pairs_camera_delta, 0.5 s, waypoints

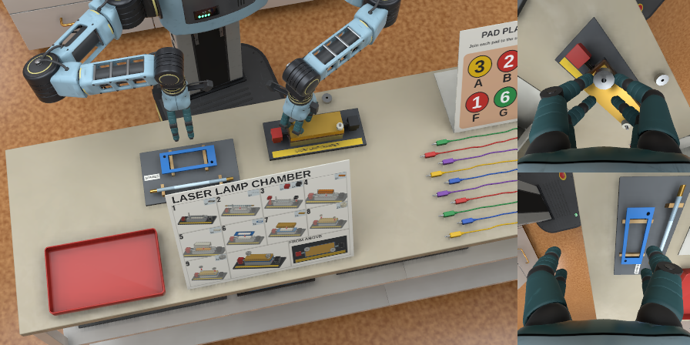R -197 -151 1898, 1 39 92, 16 91 -39, 112, tips 19 -66 131, 19 66 131, -19 66 131, -19 -66 131. L 101 -133 1933, 2 39 92, 51 -80 33, 25, tips 19 20 131, 19 -21 131, -19 -19 131, -19 19 131. Base. Camera 2625, -1 -39 -92

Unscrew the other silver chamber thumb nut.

R: position x=+0 y=+0 z=+0 thumb thumb_x=+0 thumb_y=+0 thumb_z=+0 index index_x=+0 index_y=+0 index_z=+0 middle middle_x=+0 middle_y=+0 middle_z=+0 ring ring_x=+0 ring_y=+0 ring_z=+0 | L: position x=+2 y=-13 z=+5 rotation rx=-0.4 ry=-16.7 rz=-39.7 grip=-18 thumb thumb_x=-1 thumb_y=-16 thumb_z=-7 index index_x=+0 index_y=+25 index_z=-11 middle middle_x=+0 middle_y=+23 middle_z=-10 ring ring_x=+0 ring_y=-24 ring_z=-10 | base forward=+0 left=+0 turn_left=+0.0
